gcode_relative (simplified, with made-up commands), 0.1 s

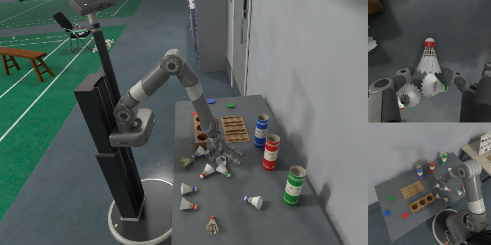R 569 5 49, 22 3 -98, 95 -22 21, 70, tips 0 -48 176, 30 125 157, 0 45 178, -30 119 162. Base. Camera 580 -1068 1133, -16 79 -59, 99 12 -9

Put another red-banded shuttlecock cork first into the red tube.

G91 G1 X-0.1 Y0.0 Z-0.9 A0.0 B0.0 C0.0 S49.6
M100 (thumb) 0.0 4.0 0.0
M100 (middle) 0.0 -3.6 0.0
